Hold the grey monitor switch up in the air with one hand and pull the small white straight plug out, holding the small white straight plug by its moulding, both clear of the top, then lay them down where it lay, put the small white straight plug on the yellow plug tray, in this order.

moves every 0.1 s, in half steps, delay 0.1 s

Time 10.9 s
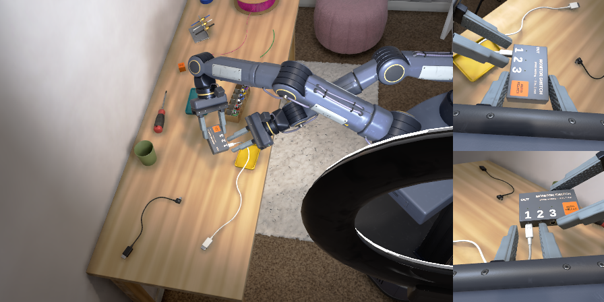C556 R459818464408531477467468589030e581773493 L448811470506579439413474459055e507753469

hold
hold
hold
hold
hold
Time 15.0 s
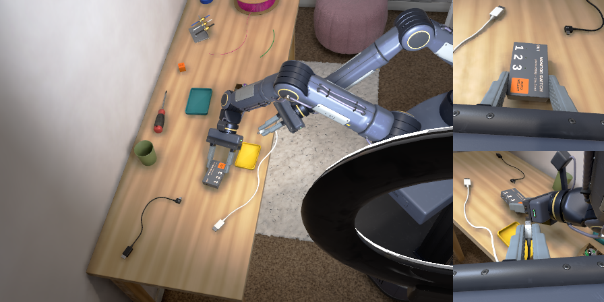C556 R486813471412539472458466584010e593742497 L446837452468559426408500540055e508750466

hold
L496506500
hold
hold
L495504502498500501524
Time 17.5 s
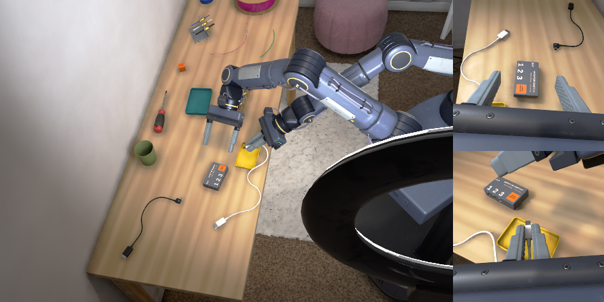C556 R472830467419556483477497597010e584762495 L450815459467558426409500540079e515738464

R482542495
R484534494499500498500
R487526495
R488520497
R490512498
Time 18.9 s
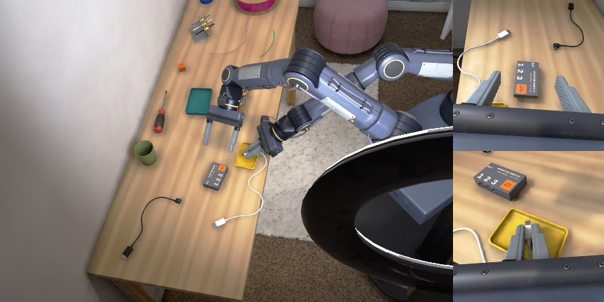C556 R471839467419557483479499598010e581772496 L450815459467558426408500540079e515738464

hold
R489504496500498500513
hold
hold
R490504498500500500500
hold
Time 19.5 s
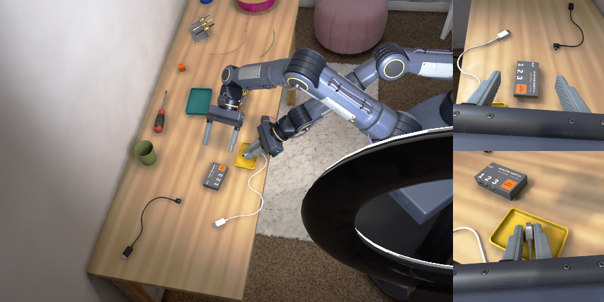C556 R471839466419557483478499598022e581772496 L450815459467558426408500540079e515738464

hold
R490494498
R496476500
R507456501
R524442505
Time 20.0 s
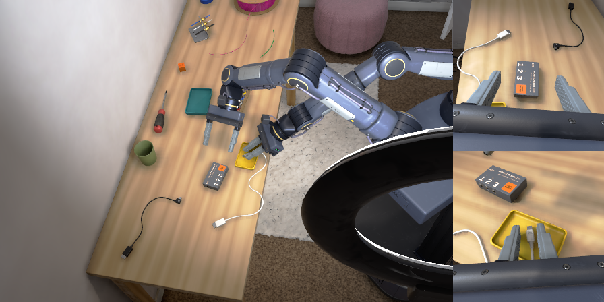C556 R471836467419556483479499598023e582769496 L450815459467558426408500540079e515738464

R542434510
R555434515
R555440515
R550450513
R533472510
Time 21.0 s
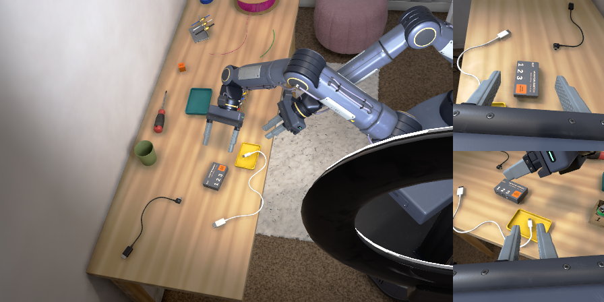C556 R489815471419556483479499598023e595739495 L450815459467558426408500540079e515738465

hold
hold
hold
hold
hold
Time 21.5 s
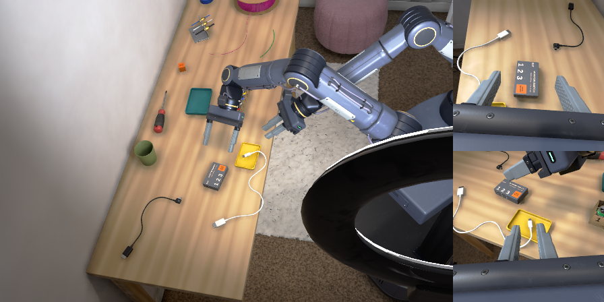C556 R489815471419556483479499598023e595740496 L450815459467558426408500540079e515738464

done
